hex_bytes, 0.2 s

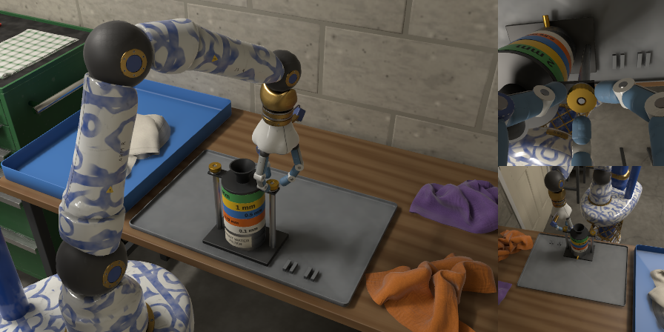R 28 708 942, -6 100 3, 43 5 -90, 30, tips 0 -23 146, 20 11 146, -20 12 147. Base. Camera 912, -2 58 81, 100 3 0

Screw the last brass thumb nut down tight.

7FD8058097E98152C4C5F80080080080D80D8007ED801801800800800
